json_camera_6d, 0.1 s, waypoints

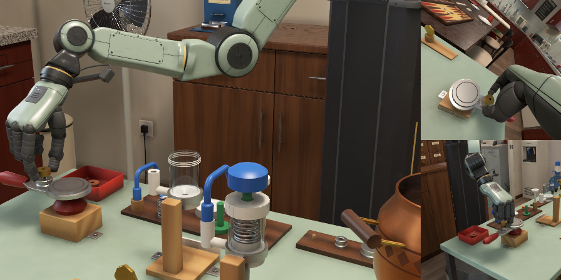R -324 54 1209, 0 95 32, -55 27 -79, 16, tips 19 32 149, 22 81 151, 9 52 85, -14 49 76. Camera 563, 0 -95 -33
{"arm": {"position": [-0.324, 0.054, 1.209], "rotation": [0.832, 0.174, -0.526, -0.554, 0.269, -0.788], "gripper": 0.016, "thumb": [0.019, 0.032, 0.149], "index": [0.022, 0.081, 0.151], "middle": [0.009, 0.052, 0.085], "ring": [-0.014, 0.049, 0.076]}}

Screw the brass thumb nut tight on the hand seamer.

{"arm": {"position": [-0.324, 0.054, 1.208], "rotation": [0.831, 0.175, -0.529, -0.557, 0.269, -0.786], "gripper": 0.004, "thumb": [0.000, 0.041, 0.149], "index": [0.039, 0.073, 0.151], "middle": [0.009, 0.052, 0.085], "ring": [-0.014, 0.050, 0.075]}}
